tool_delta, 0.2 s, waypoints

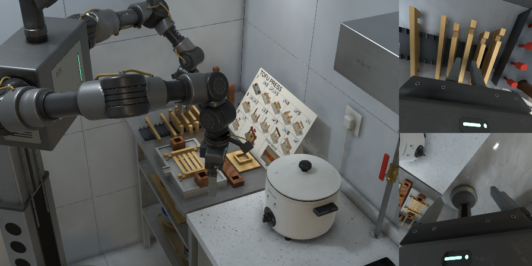R 49 942 1153, 0 100 0, -19 0 -98, 110. L -67 1227 1973, -10 97 23, 92 0 39, 23. Base. Camera 1316, 0 56 83, 100 0 0

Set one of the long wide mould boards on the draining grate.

R500500500 L502501505499501500500 B500500500
